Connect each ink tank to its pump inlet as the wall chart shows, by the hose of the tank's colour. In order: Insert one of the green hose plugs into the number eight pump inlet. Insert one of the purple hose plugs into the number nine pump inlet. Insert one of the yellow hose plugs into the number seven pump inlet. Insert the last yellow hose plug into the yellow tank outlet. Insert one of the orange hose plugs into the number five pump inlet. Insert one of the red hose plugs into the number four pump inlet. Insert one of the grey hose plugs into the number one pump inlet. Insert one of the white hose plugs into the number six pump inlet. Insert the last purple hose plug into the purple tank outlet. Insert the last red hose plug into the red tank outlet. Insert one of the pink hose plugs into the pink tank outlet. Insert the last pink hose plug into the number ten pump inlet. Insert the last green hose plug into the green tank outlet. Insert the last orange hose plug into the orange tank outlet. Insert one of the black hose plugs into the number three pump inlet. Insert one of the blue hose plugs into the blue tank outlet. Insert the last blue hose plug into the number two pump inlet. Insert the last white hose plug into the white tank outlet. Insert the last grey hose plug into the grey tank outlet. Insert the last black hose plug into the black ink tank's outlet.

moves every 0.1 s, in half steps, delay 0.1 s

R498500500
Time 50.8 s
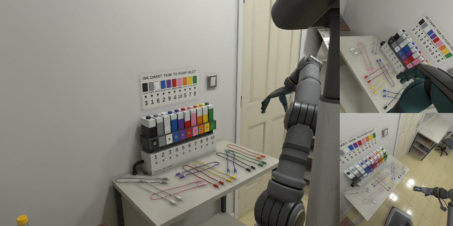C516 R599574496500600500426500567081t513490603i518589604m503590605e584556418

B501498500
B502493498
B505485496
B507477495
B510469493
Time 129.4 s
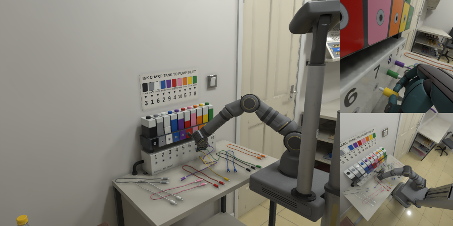C516 R533660602467584544580500560002t515528590i515547592m505538552e589575546

R495500512
R496498509
hold
Rt501512494i502489492
Rt501514493i503487490m500500501
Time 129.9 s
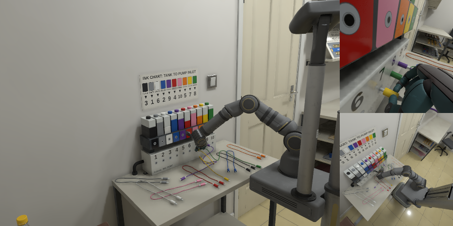C516 R532660603467584544580500560002t515528590i515547592m505538552e589577547

Rt502516491i503485488
Rt502518490i503483487
hold
Rt503519489i504482486
Rt502517491i503484488m500500499
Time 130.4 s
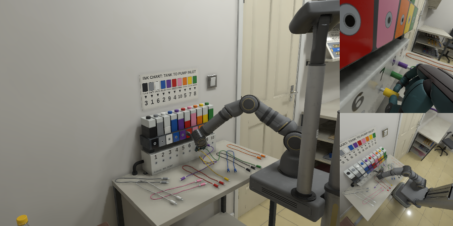C516 R532660603467584544580500560002t514528591i515547592m505538553e589577547

Rt502514492i503486490
Rt502517491i503484488
Rt503519489i504482486
R497500503t503521487i504481484
R493500506t504522486i505480483
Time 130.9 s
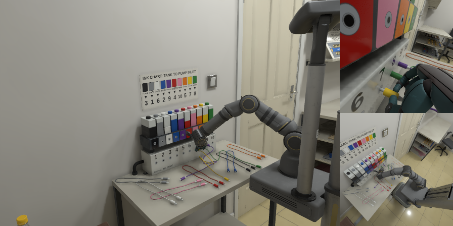C516 R532660603467584544580500560002t514528591i516547593m505538552e589577547

R490502509m500500501
R484502512
R483502515t503522485
R482500517
R482500519
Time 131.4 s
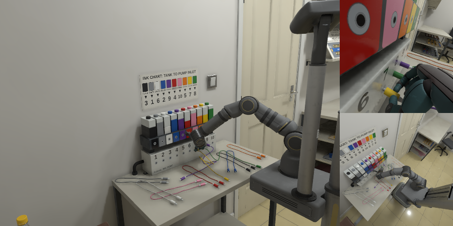C516 R530660604467584544581500559002t513528591i515548593m505538553e588578547

hold
R486500512500498500500
hold
hold
hold
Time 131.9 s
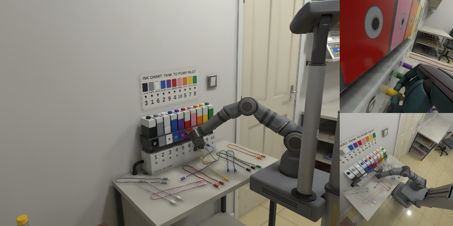C516 R529660606468584544581500559002t512530590i515549593m505538553e587580548

R501500498
R510498491
R511498493
R505498497
hold
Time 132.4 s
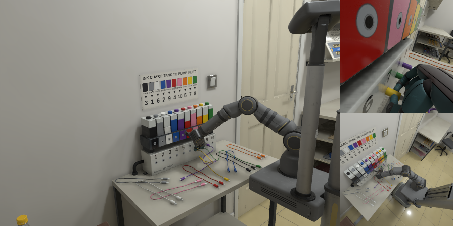C516 R530660605467584544580500560002t513529590i515548593m505538553e588578548

hold
hold
R499498504
R496498509
R494496510t504519488i505480484
R496496507t504520487i505479483
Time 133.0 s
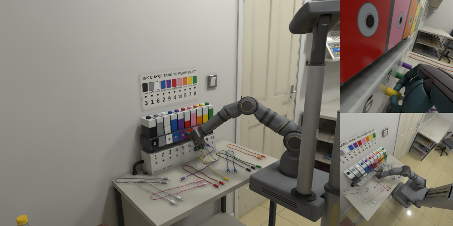C516 R530660606467584543580500560002t513529590i515548593m505538553e588579548

R499498504i505478482
R500498502
R500498500
hold
hold
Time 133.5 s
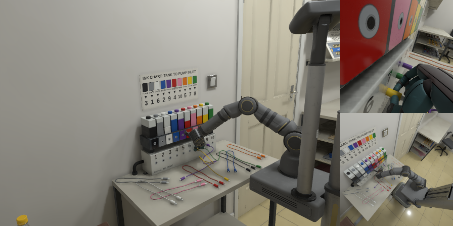C516 R530660606467584543580500560002t512529590i515548593m505538553e588579548

R500498502t502511494i502487492
Rt499500500i500499500
Rt500499500i500501500
Rt500498500i499502500
Rt500498500i499503500
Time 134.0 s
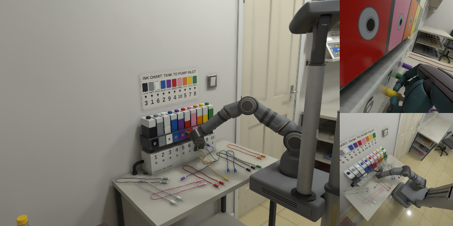C516 R530660606467584544580500560003t512528590i516549593m505538553e588579548

Rt500497500i499503500
Rt501492501i499508499m500499503
Rt501495500i499506498m500499506
Rt502497500m500499506
Ri500501499m500500505
Rm500500504
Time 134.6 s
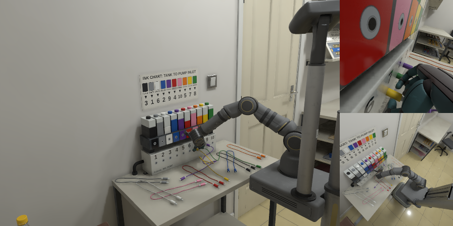C516 R530660606467584544580500560013t513521590i514557592m505536558e588579548

hold
R507484494
R514460482m500500501
R525442467500486498500
R530438455499462494500
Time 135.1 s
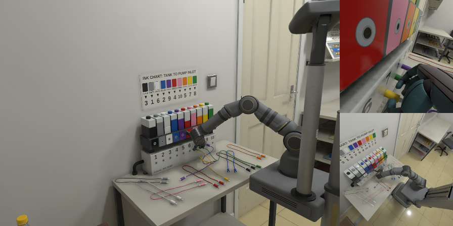C516 R531657605467584544580500560013t514522590i515557591m505536562e589577547

R534452448497436488500
R533468451497418486500
R531482449496410484500
R529488450496406484500
R530490447497406486500
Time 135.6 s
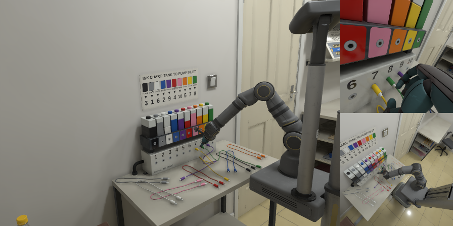C516 R537648593457587524543496590013t514521590i515557591m505536562e605559540

R530492445499406486500
R531494441498408484500
R528496439498408482500
R525498444496416483500
R524502455496430484500e538494503
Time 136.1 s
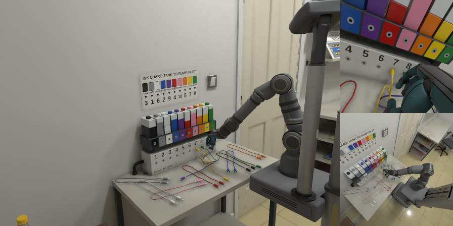C516 R543646579463592493472496596013t514521590i515557591m505536562e620550531

R519504462497444486500e538500521
R515504469498450490500e534502529
R516506463495440489500e532506535
R517508452491426488500e525510543
R520514448479416489500e523520568
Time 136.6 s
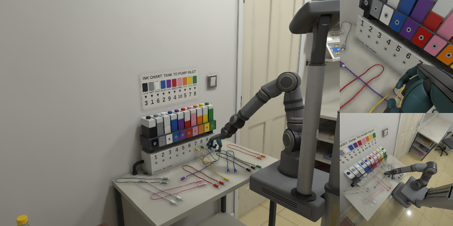C516 R549648569481595477430503571013t514521590i515557591m505536562e628550533

R522520449464416495500e519536594
R521528453452418499500e514558620
R520534456448422505500
R518540456449420509500
R517548454451420512500
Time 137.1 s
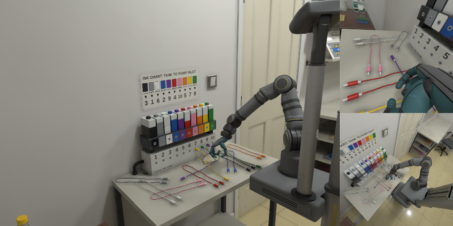C516 R554651557505588453403516519013t514521590i515557591m505536562e631558554

R518558456458422513500
R515566459466428513500
R511570470476444510500
R507566480485464508500
R506550490493482504500
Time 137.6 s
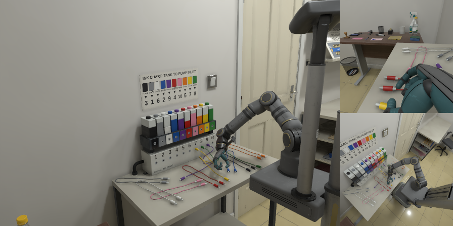C516 R559665546535570437412503453013t514521590i515557591m505536562e623583574

hold
hold
hold
hold
hold
hold
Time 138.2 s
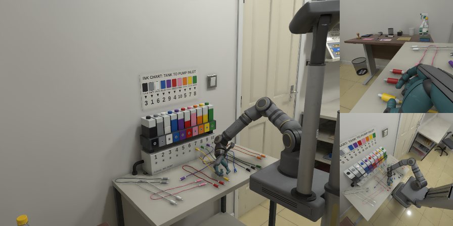C516 R560671545539568438415500447013t514521590i515557591m505536562e620589576

R498498500
hold
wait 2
R502506493500502498500
R507514488497502497500
R509520485
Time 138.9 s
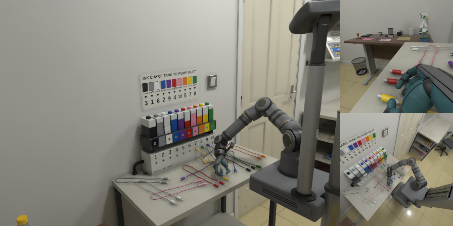C516 R559671545539568438415500447013t514521590i515557591m505536562e619589576

R508520490
R505518495
R501516498
R500512500
R500508500
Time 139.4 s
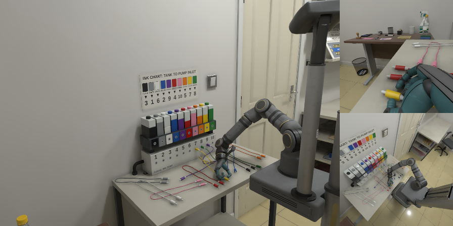C516 R561675542539567437415500447013t514521590i515557591m505536562e619592577

hold
hold
hold
Rt501505500i500495500
hold
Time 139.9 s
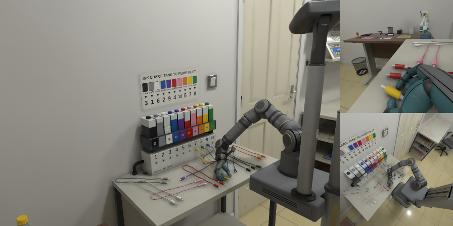C516 R560676542539567437415500447013t514521590i515557591m505536561e619592577

Ri500495500
Rt500502500i501495500
Ri501495500
Rt500501500i501495500
Rt500498500i500499500
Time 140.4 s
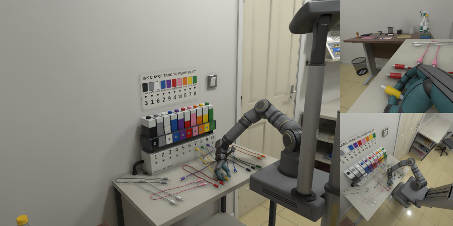C516 R560676542539567437415500447004t515526591i515550592m505536561e619592577

Rt500504497i500496497m500501500
Rt501510495i502492494m500500498
Rt501513493i502489493m500500497
Rt501510495i501492495
Rt501509497i499492497m500500497
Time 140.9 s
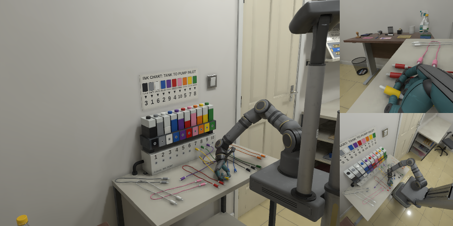C516 R561676542539567437415500447002t515528589i519547590m505537559e619593577

hold
Rm500500497
Rt501506498i501493497
Rt501505498i501495497m500500498
Rm500501498
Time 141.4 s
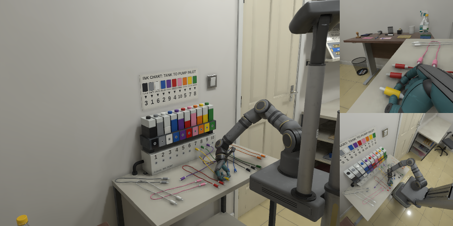C516 R561676542539567437415500447002t514528590i515548592m505537555e619593577

hold
Rt501505498
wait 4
R502500500
hold
hold
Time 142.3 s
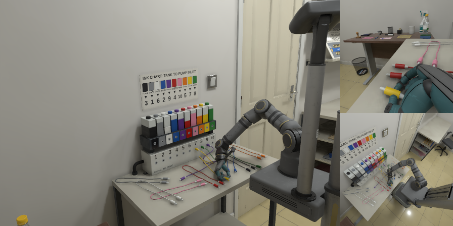C516 R561676542539567437415500447003t515528590i515548591m505538553e619593577

hold
R500474506500508500500t501508497i501492496
R498448515500518500500i502491495
R495424528502536501500t501510496i502490494
R494418541502554501500t502510496
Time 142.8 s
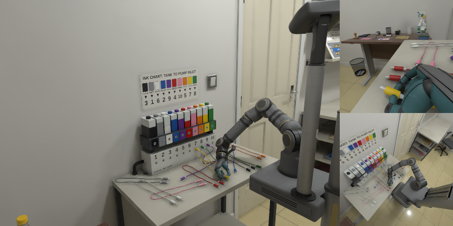C516 R561674543538567436414500449003t515528590i515548591m505538553e621589577

R492422551502568501500
R491428556502574500500t502512495i502488493
R489436556502578500500t502514493i503486491
R489440554502580501500i502486492m500500499
R491446554502580501500i502486491
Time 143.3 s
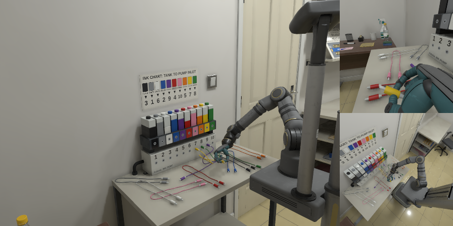C516 R558657552506569428400501493002t515528590i517548591m505538553e638574570

R492448551504580499500t503516492i503484490
R492452551504580499500t503518490i504483488
R494454549504580499500t503520488i504481486
R495456547502580500500t503521487i505481485
R495458545501580498500
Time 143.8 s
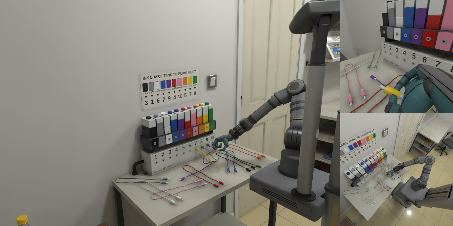C516 R554645564463571440415500553002t515528590i515547591m506538552e653565558

R497458544501580496500
R499456544503582495500
R500456543503582497500
R499456539503582497500
R501460537501582498500
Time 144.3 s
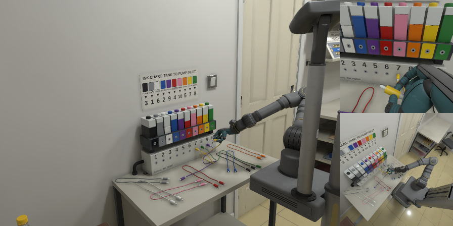C516 R552635576436574478468501595002t515529590i516547591m505538552e665573560

R505462536501584496500
R509466535501584496500
R511468534501582496500
R516476539501582496500
R518484547501580496500e407476490
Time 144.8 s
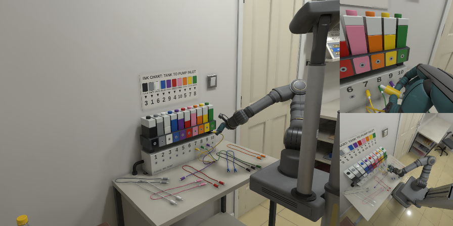C516 R554628585436576516525501597002t515529590i516547591m506538552e649564558

R518502565499576496500e409496508
R511518584499568496500e416520527
R497530596500552498500e425536539
R481532596500534498500e437546545
R473526581e451544537
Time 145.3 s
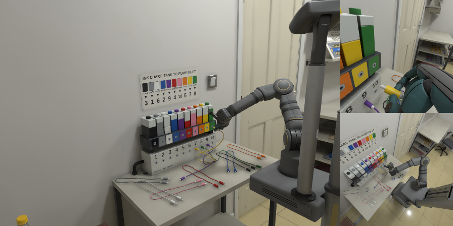C516 R558628601459578548577500564002t515529590i516547591m505538552e631564560

R470518563502506500500
R481510538
hold
hold
Rt503517491i504484489
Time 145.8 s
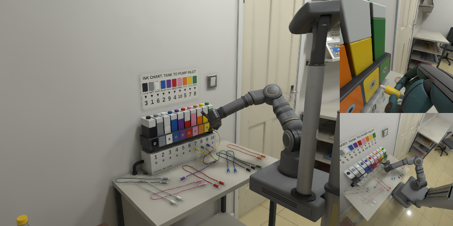C516 R553632614464578551582500558002t515529590i516547591m506538552e623571566

Rt502513494i503487492m500501499
R499498502498500500500t501509496i502490494
R499498502491502496500
R497498505483502490500m500500501
R497498505478504485500
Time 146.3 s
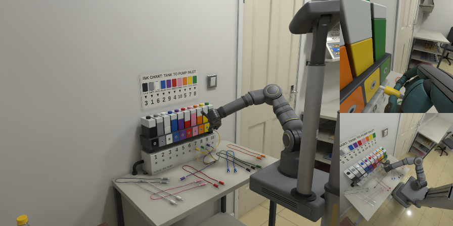C516 R553632614464578551581500558003t515528590i516547592m505539551e623571566

R496500507477502483500
R492500510484502487500
R490500517
R490500517
R491498515
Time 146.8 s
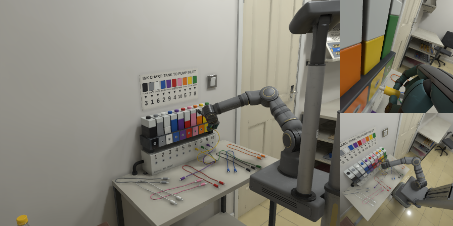C516 R552633615473588539583500556003t514528590i517547592m505539552e619574567

hold
Rt504511495i501489493
Rt504513493i501487491m500499500
Rt504516492i502485490
Rt505518490i504484489
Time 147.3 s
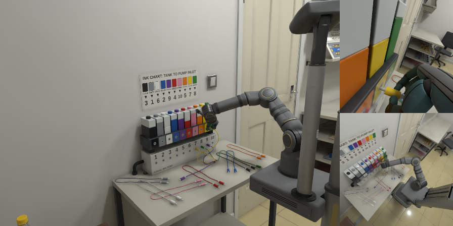C516 R551632617474588540583499556003t514528590i515547591m505538552e618575568

Rt505521488i504482487
R502502500t505522487i504481486
R507502494
Rt505521487
Rt504518490i504484489
